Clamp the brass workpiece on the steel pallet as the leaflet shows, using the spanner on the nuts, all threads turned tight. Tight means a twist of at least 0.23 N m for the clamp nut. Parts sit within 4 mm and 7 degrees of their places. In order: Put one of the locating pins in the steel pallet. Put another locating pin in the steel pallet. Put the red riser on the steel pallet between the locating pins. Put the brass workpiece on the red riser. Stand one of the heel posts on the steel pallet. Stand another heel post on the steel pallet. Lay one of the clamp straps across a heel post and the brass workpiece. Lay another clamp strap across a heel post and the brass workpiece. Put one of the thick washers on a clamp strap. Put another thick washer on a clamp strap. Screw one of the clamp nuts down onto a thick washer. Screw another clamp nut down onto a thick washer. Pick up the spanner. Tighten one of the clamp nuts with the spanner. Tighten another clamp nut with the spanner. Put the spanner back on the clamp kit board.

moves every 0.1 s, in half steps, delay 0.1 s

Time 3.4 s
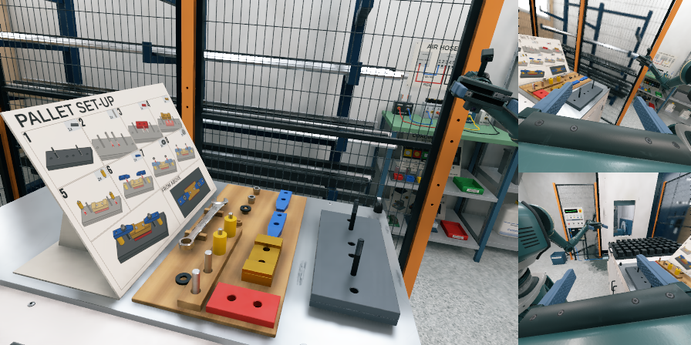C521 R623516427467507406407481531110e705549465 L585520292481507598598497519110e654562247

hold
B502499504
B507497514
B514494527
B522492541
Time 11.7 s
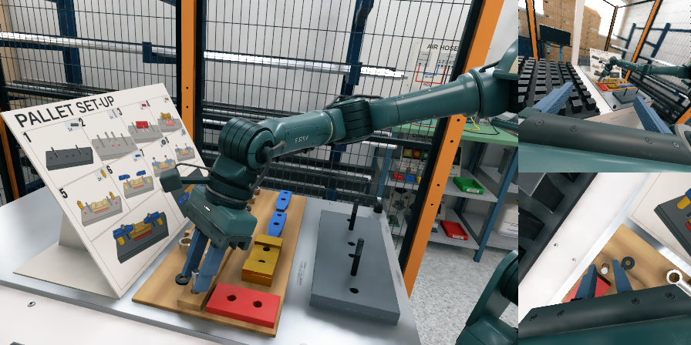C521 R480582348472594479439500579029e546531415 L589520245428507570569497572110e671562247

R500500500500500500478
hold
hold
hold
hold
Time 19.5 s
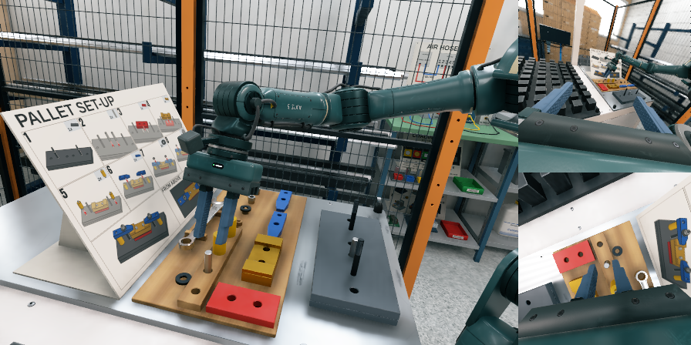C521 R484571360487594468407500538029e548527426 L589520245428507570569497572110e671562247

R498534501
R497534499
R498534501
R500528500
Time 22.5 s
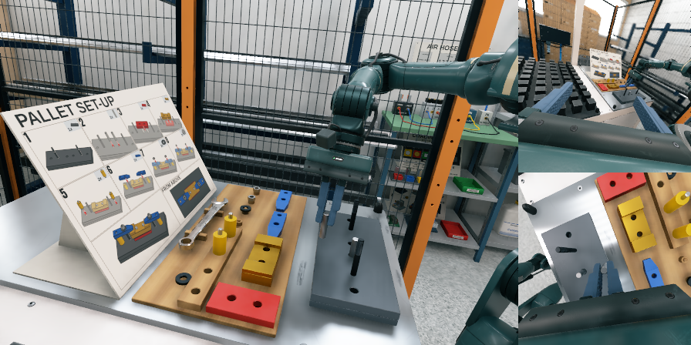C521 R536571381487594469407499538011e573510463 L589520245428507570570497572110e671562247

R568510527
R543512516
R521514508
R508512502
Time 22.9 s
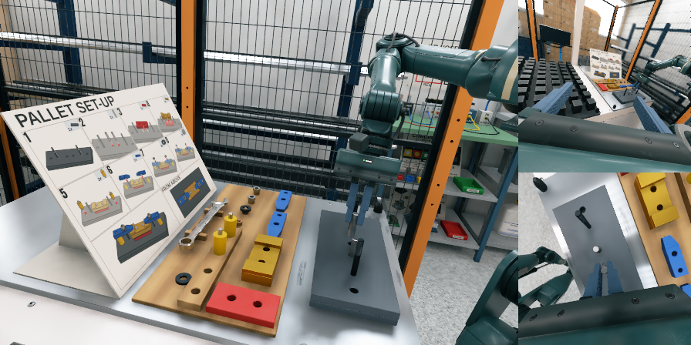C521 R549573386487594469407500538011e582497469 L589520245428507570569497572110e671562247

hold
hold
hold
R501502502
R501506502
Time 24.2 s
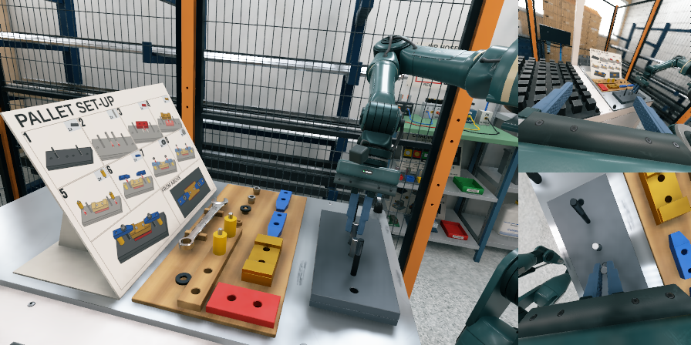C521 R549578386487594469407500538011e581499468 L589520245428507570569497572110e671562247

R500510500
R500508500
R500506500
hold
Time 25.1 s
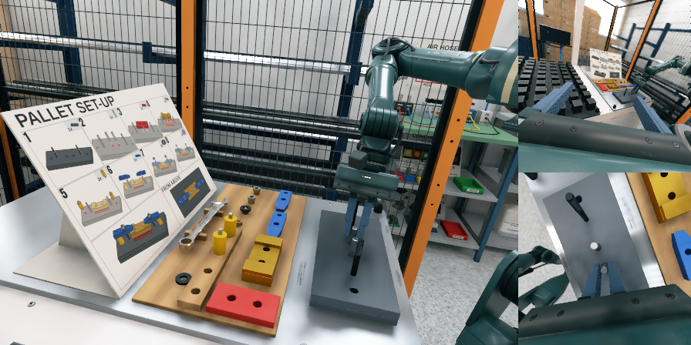C521 R549580386487594470407499538019e580500468 L589520245428507570569497572110e671562247

hold
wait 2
R500484500
R500466500
R500444500
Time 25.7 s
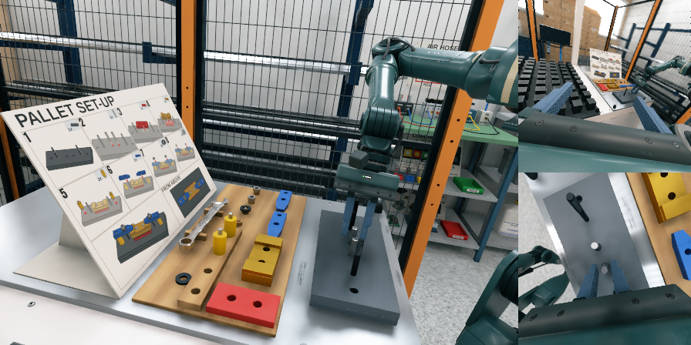C521 R549579386487594470407499538024e580499468 L589520245428507570569497572110e671562247

R496428498500502500540e519484507
R478428483499510498500
R456444466499524498500
R432478450502548499500
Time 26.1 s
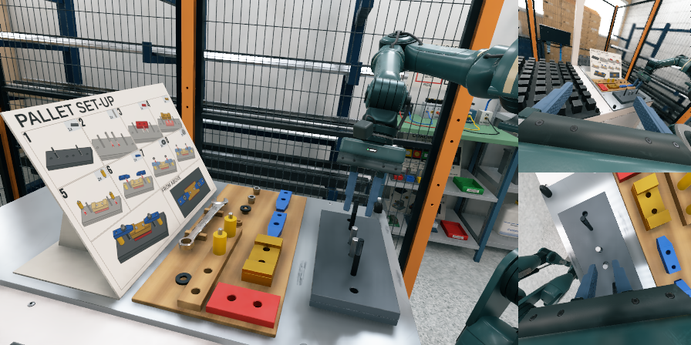C521 R547565385486594470409499541033e582497469 L589520245428507570569497572110e671562247

R413508438502568499500
R406524431500576500500
R405530429501576502500
R405532429501576502500
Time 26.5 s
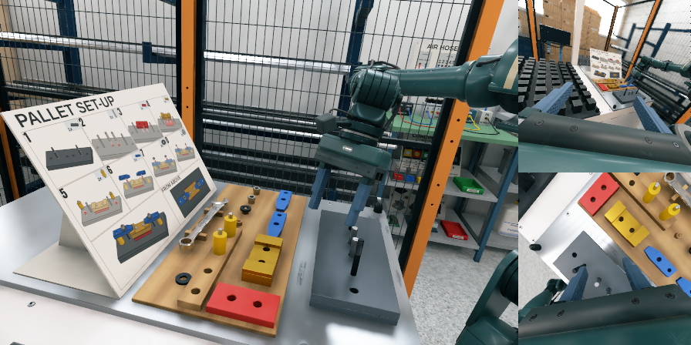C521 R531565372476595479434500575064e565517456 L589520245428507569569497572110e671562247

R405534429499574503500
R406534431499574503500
R411534435501574502500
R427530446501568502500
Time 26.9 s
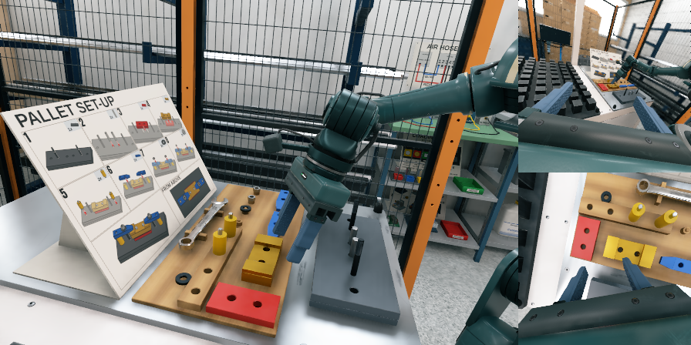C521 R509572356468595497490500600064e550535423 L589520245428507569569497572110e671562247

R448526461500554504500
R463522474500532504500
R471524480
R481520488
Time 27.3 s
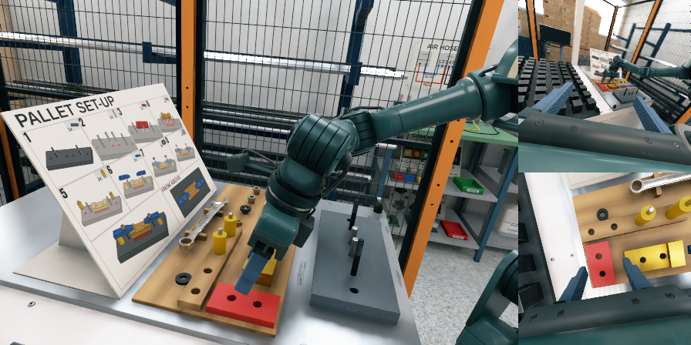C521 R499577348469595508522500597064e548536411 L589520245428507569569497572110e671562247

R492514495
R499508498
hold
hold
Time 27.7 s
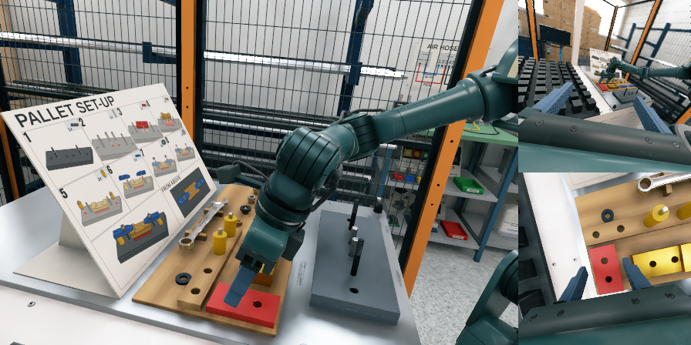C521 R497580346468594508523500597064e548537409 L589520245428507569569497572110e671562247

hold
R500512500
R502526499500502500500
R503534498
R503534498
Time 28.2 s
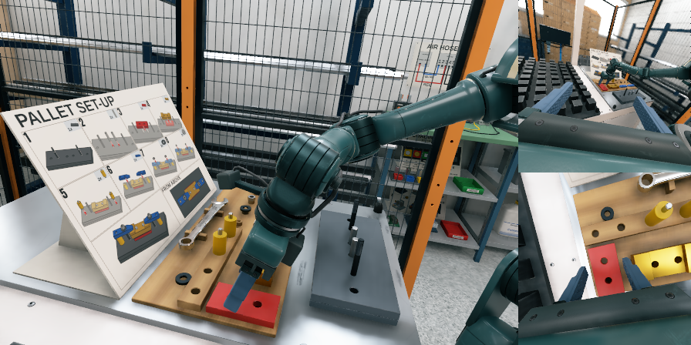C521 R497583346468594508523500597064e548538408 L589520245428507570569497572110e671562247

R503526501
R500514500
R498506501
hold
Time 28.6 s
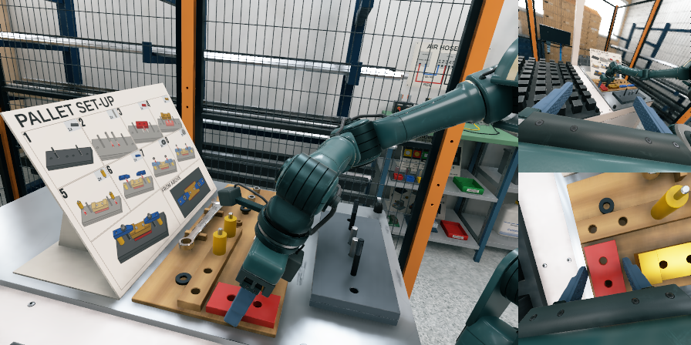C521 R497589346468594508524500597064e549540408 L589520245428507570569497572110e671562247

hold
R500500500500500500482
hold
hold
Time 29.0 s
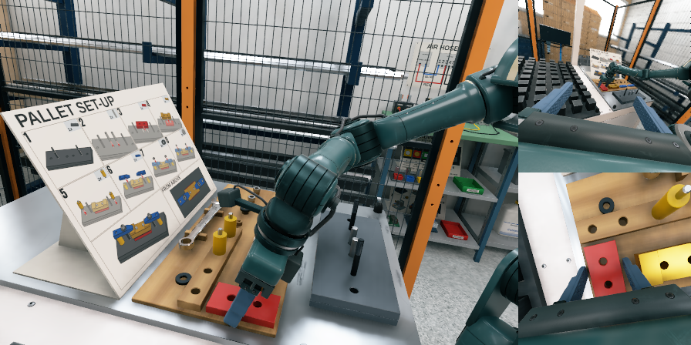C521 R497589346468594508524500597059e549540408 L589520245428507570569497572110e671562247

hold
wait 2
R500486500
R504468502
R515446509498496501500
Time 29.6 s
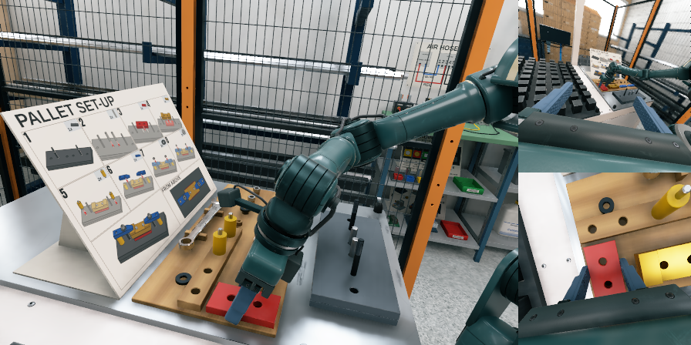C521 R497588346468594508524500597054e549540408 L589520245428507570569497572110e671562247

R531436521500488500500
R545442531500462500500
R558454537500436500500
R574462548502420499500
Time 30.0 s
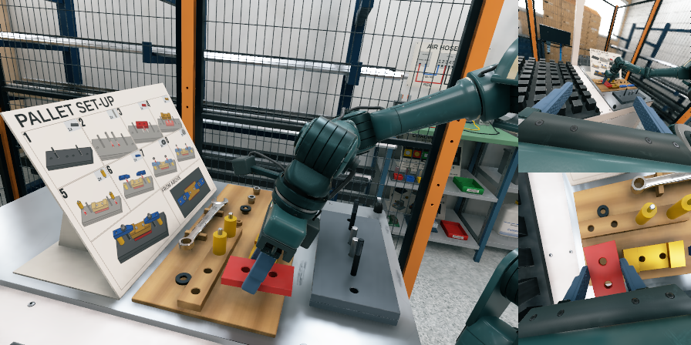C521 R505575351466594501504500600054e550535422 L589520245428507570569497572110e671562247

R588462556502416499500
R596460561501414497500
R599460562501414497500
R596462561501414497500
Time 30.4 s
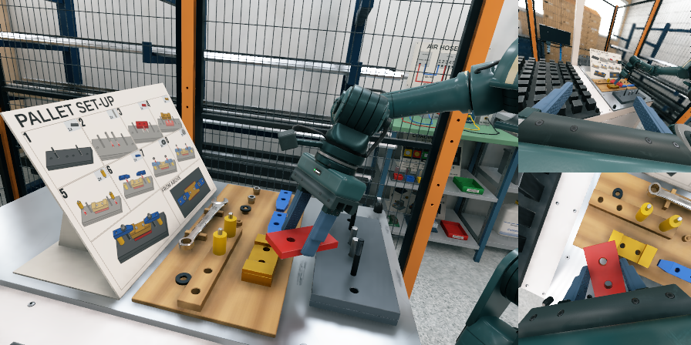C521 R523567363471594482446500584054e559524447 L589520245428507570570497572110e671562247

R595466559500416500500
R581478549500422500500
R567496541501430497500
R550520533501452497500
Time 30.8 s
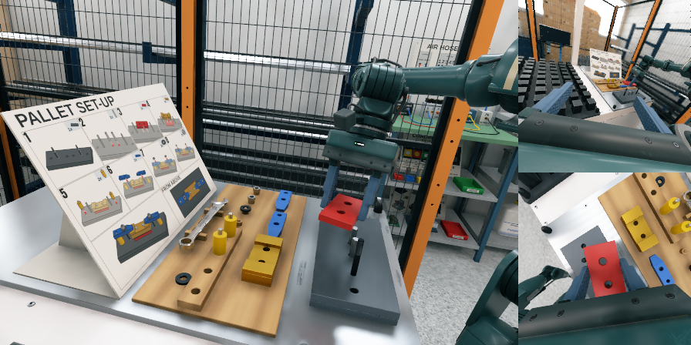C521 R541561374485594470409499541054e573508464 L589520245428507570570497572110e671562248

R536540525499476498500
R521544515500490500500
R510538508
R502526503500500500500
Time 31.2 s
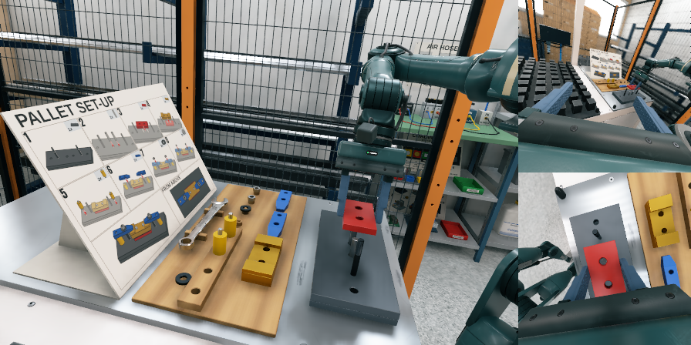C521 R547568379492594468403500524054e577504466 L589520245428507570569497572110e671562247

R500516500
hold
R500502500
hold
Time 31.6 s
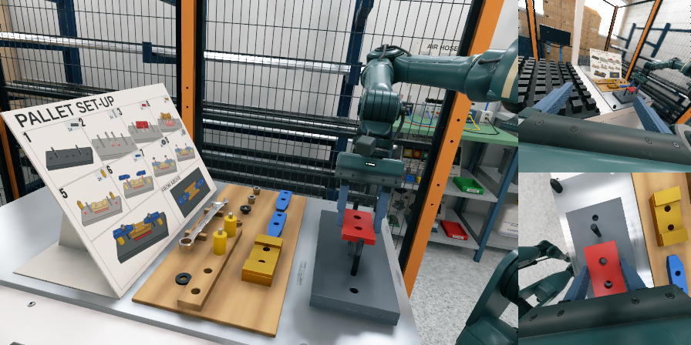C521 R548572379492594468403500524054e577505466 L589520245428507570569497572110e671562247

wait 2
R500502500500498500500
R500508500
R502510499500498500500
R502510499500498500500
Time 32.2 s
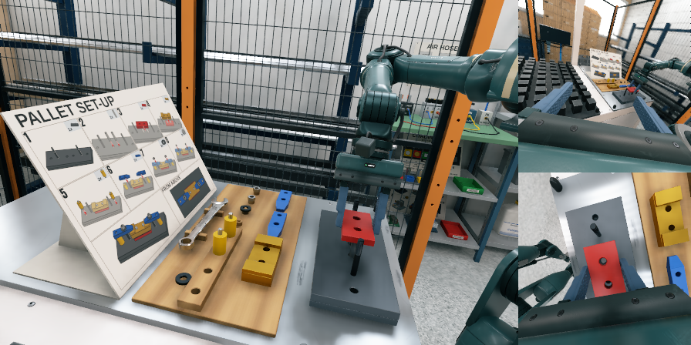C521 R548573379492594468403500524054e576505466 L589520245428507570569497572110e671562247

R499510498
R499510498
R500510500
R500510500
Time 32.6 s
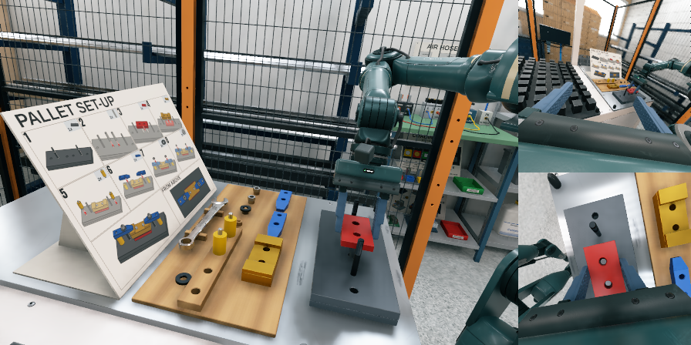C521 R548575379492594468403500523054e576506466 L589520245428507570569497572110e671562247

R500510500
R500510500
R501510502
R501510502
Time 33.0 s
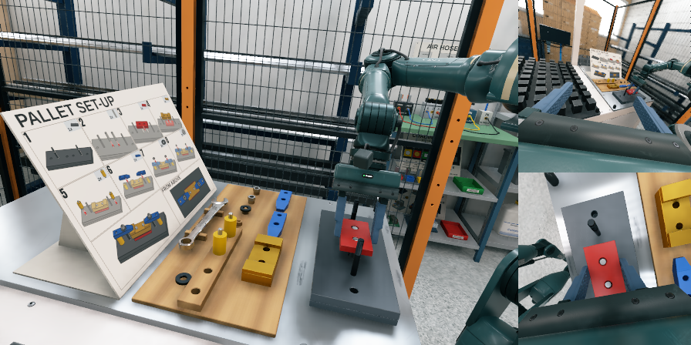C521 R548577379492594468403500523054e575507465 L589520245428507570569497572110e671562247

R500510500
R499510498
R500510500
R500510500
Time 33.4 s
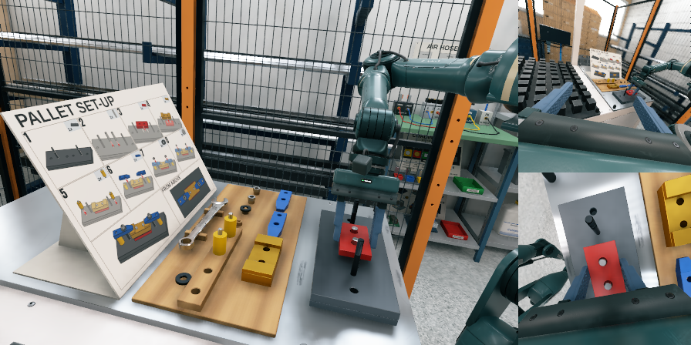C521 R548580379492594468403500523054e575508465 L589520245428507570569497572110e671562247

R500510500
R500510500
R500508500
R500508500
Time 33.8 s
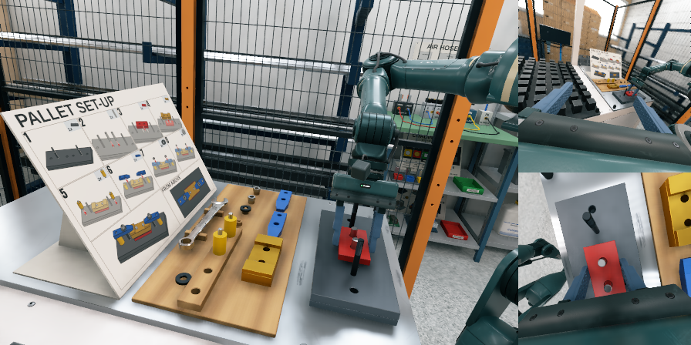C521 R548583379492594468403500523054e575509465 L589520245428507570569497572110e671562247

hold
hold
hold
R500500500500500500512
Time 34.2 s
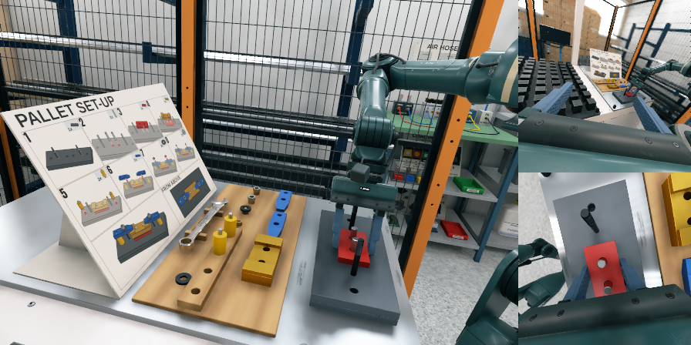C521 R548583379492594468403500523054e575509465 L589520245428507570569497572110e671562247

hold
hold
hold
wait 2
R500486500
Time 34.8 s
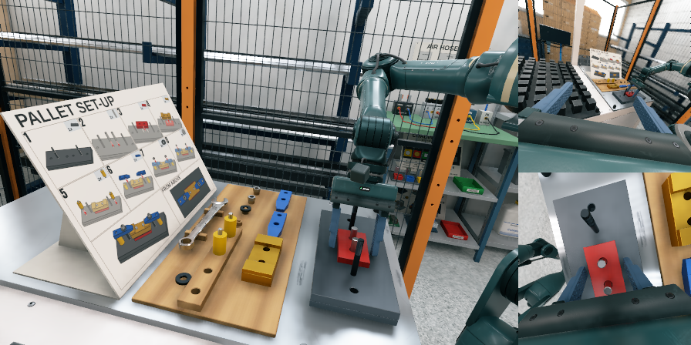C521 R548583379492594468403500523066e575509465 L589520245428507570569497572110e671562247

R497470499
R485448498
R466438495
R433454490
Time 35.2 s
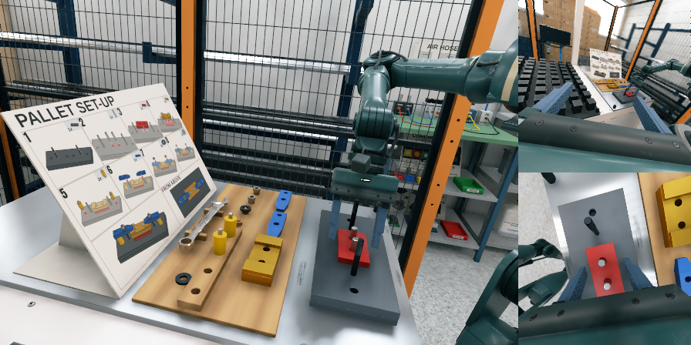C521 R546577379492594468403500523066e575507465 L589520245428507570569497572110e671562247

R401478483502500499500
R385496481e446556451
R385502481503502501500
R395510482
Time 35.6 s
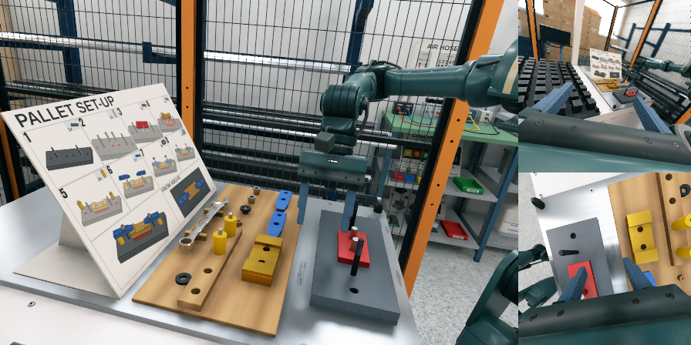C521 R528571376493594468403501523066e568515459 L589520245428507569569497572110e671562247

R411518484
R438524491
R465526496
R483520499501500502500
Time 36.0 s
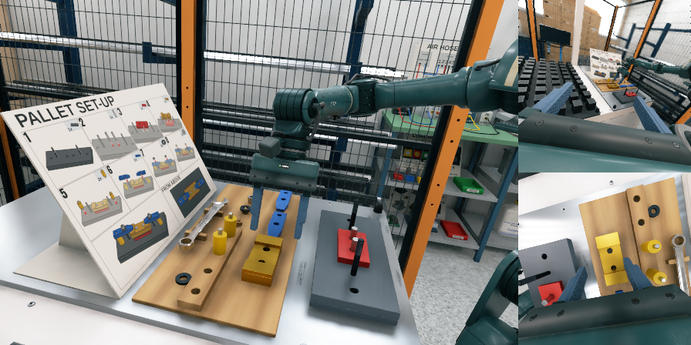C521 R509575372493595469403500523066e559524448 L589520245428507569569497572110e671562247

R495514499
R500508500
hold
hold
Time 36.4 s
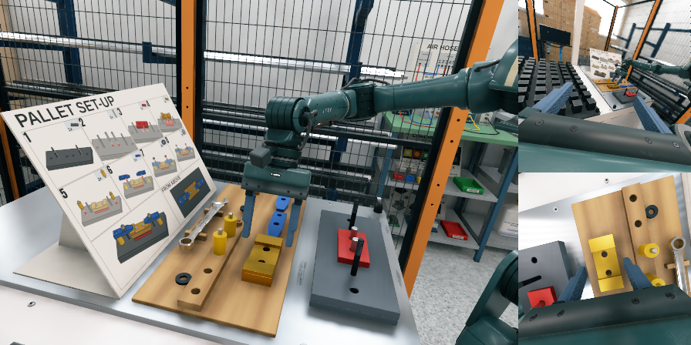C521 R507577372492595469403500523066e559525447 L589520245428507569569497572110e671562247

hold
R498510501
R496522500
R495534499502500499500
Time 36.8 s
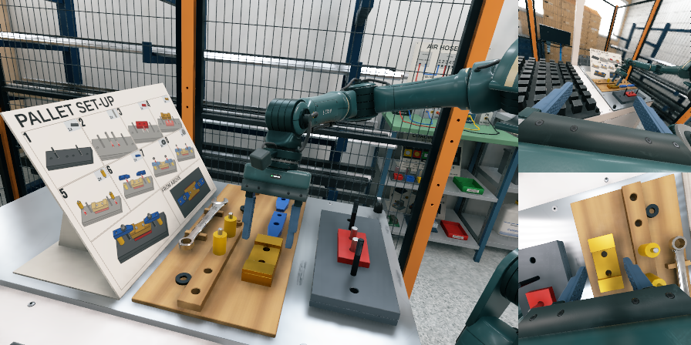C521 R507579372492595469403500524066e559525447 L589520245428507570569497572110e671562247

R496536498
R499532498
R501528502
R501520502
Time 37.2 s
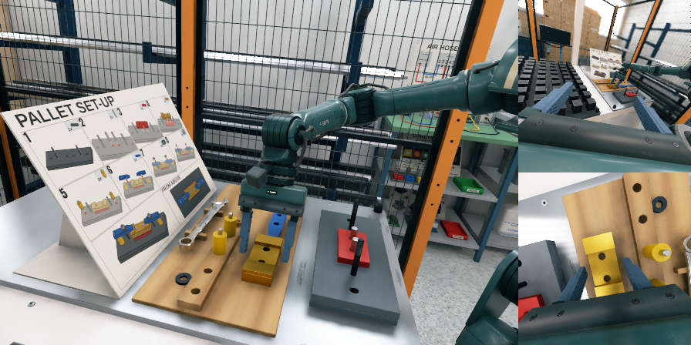C521 R506586372493595470403500524066e559528446 L589520245428507570569497572110e671562247

R500512500
hold
R500502500
R500500500500500500475
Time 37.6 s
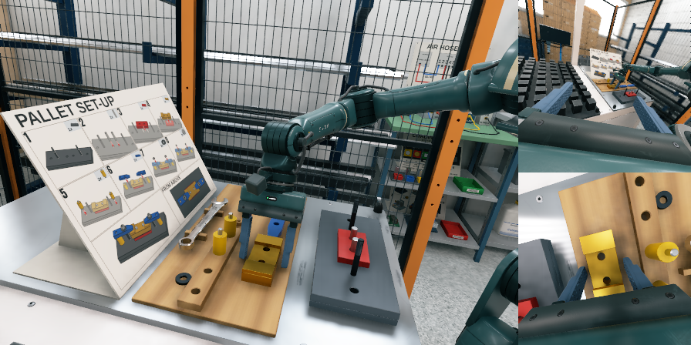C521 R507588372493595470403500524066e559529445 L589520245428507570569497572110e671562247

hold
hold
hold
hold
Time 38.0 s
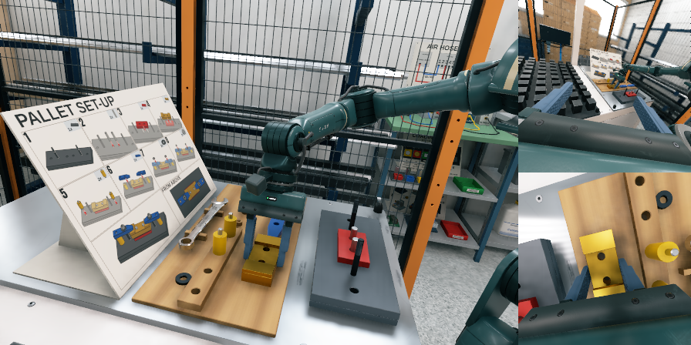C521 R507588372493595470403500524050e559529445 L589520245428507570569497572110e671562247

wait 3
R500482500
R503462501
R524430504
R557408512
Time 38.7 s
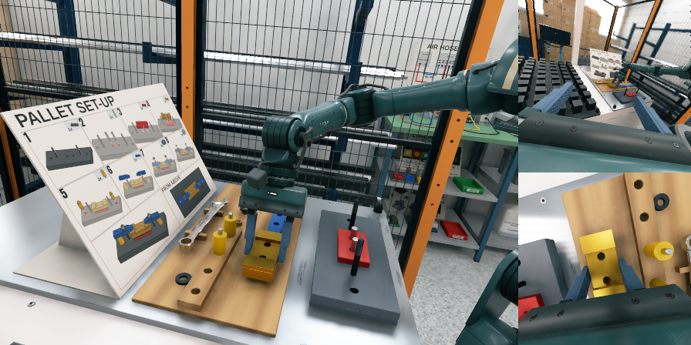C521 R507584372493595470403500524050e559528446 L588520245428507570569496572110e671562247

R587410520498500501500
R605424523
R616436525
R616444525
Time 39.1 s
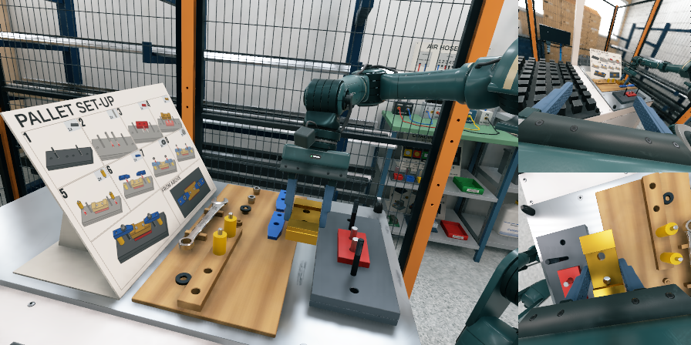C521 R529566377492595470403499524050e569513460 L589520245428507570570497572110e671562247

R605474523
R590510517
R557534512
R524538504
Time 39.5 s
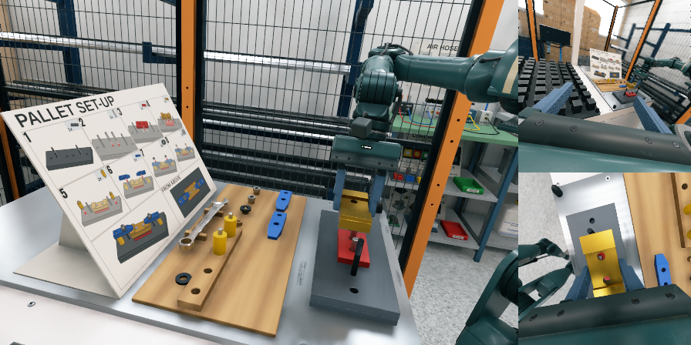C521 R547566381492595470403499523050e577504466 L589520245428507570569497572110e671562247

R505528501498498501500
R503514501
R501500502
hold
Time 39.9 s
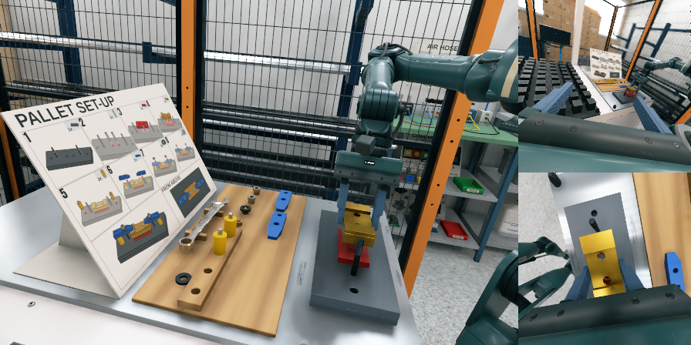C521 R548572381492595470403499523050e578503467 L589520245428507570569497572110e671562247

hold
R500496500
R502498499
R502502499
R503504501
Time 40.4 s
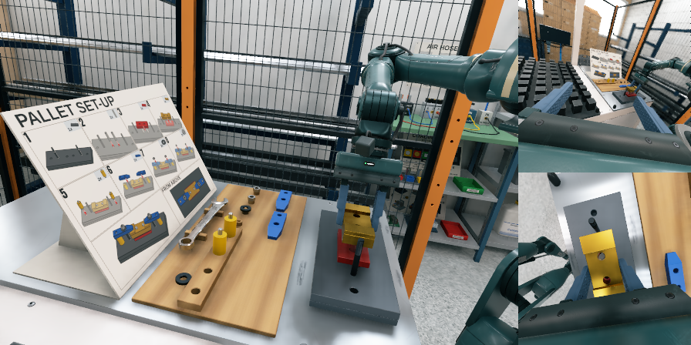C521 R548573381492595470403499523050e577504467 L589520245428507570569497572110e671562247

R503504501502500499500
R503504501
R500504500
R500504500
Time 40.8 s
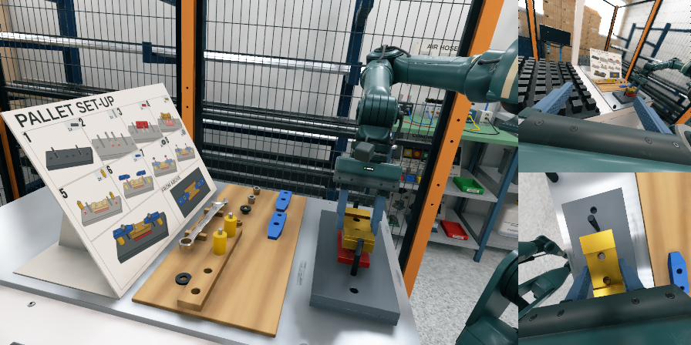C521 R548575381493595471403499523050e577505466 L589520245428507570569497572110e671562247

R500502500
R502504499
R502504499
R500504500
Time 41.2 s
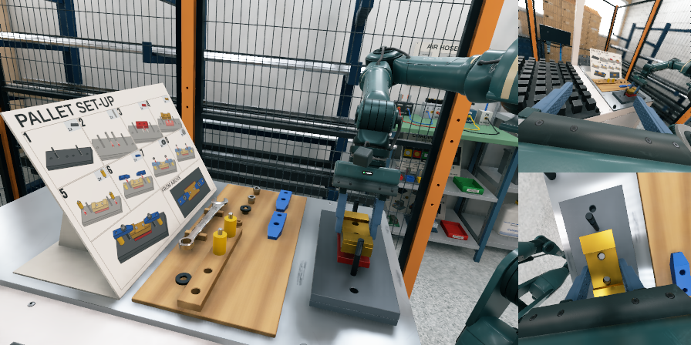C521 R548577381493595470403500523050e576506466 L589520245428507570569497572110e671562247

R500504500
R501504502
R501504502
R500502500
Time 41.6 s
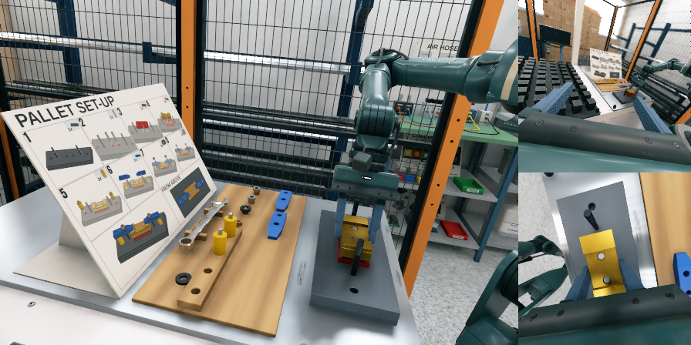C521 R548579381493595470403500523050e576507466 L589520245428507570569497572110e671562247

R502502499
hold
hold
hold
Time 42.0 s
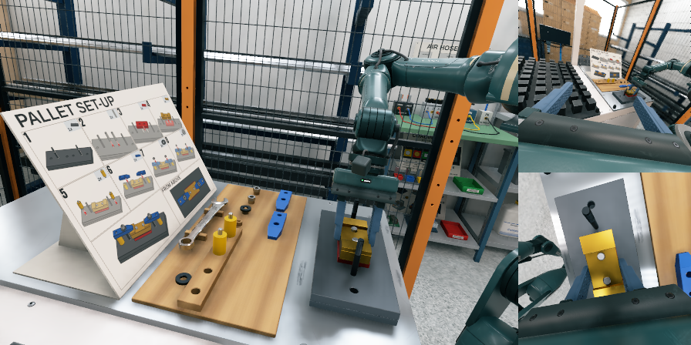C521 R548580381493595470403500523050e576507466 L589520245428507570569497572110e671562247

R500500500500500500512
hold
hold
hold
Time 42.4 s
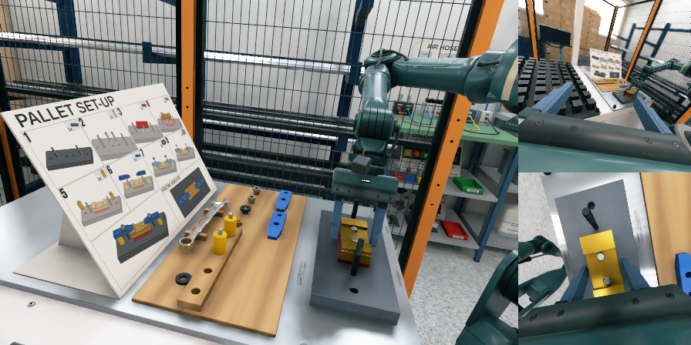C521 R548580381492595470403499523062e576507466 L589520245428507569569497572110e671562247

hold
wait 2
R500484500
R500466500
R493446500
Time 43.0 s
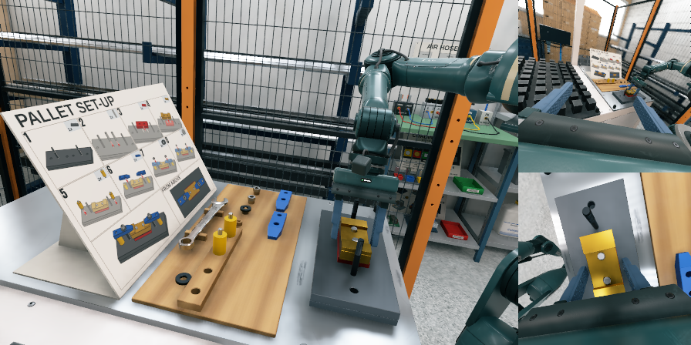C521 R548579381493595470403500523062e576507466 L589520245428507570569497572110e671562247

R479438504500502500478
R437452508498512501500
R398472513497524499500
R377486517497528499500
